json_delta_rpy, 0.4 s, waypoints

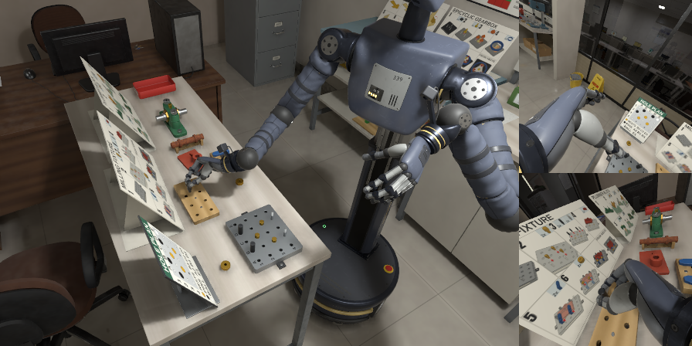R 614 -388 106, 79 -19 -58, -24 -97 0, 4, tips 15 32 124, 16 58 125, 6 45 63, -10 41 57, -22 42 51. L 518 164 436, 46 -69 -56, -84 -55 -1, 96, tips 15 12 123, 21 -106 124, 4 -106 125, -13 -107 122, -28 -104 102. Camera 1145 386 995, -56 -48 -68, -68 74 3

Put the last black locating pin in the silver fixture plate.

{"right": {"position": {"x": -2.0, "y": 93.6, "z": 27.5}, "rotation": {"roll": 0.0, "pitch": -0.3, "yaw": 14.8}, "grip": 0.00, "thumb": {"thumb_x": 1.2, "thumb_y": 12.8, "thumb_z": -4.1}, "index": {"index_x": 1.7, "index_y": -12.0, "index_z": -4.1}, "middle": {"middle_x": 0.0, "middle_y": 0.0, "middle_z": -0.3}, "ring": {"ring_x": -0.3, "ring_y": 0.1, "ring_z": 0.0}, "little": {"little_x": 0.5, "little_y": -0.3, "little_z": 0.2}}, "left": {"position": {"x": -0.5, "y": 0.6, "z": 0.1}}}
